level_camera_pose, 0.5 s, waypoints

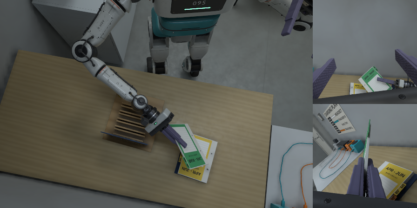R 111 913 -5, 71 20 -68, -62 62 -47, 5. L 438 587 299, -41 7 -91, -86 -37 36, 128. Base. Camera 1106, 0 98 19, 100 0 0
R528728249571520432438562453005 L610647325459507409414463536128 B500500500

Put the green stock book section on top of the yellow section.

R540742238543513410456589492000
